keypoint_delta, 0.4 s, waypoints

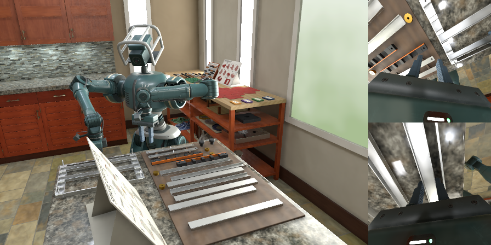R -422 591 1162, 0 100 0, -32 0 95, 29. L -187 478 1150, 0 100 0, -90 0 43, 36. Base. Camera 1524, -1 33 94, 100 3 0

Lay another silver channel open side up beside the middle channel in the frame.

R500499500505501486495501514 L501500500494500502505500497 B500500500
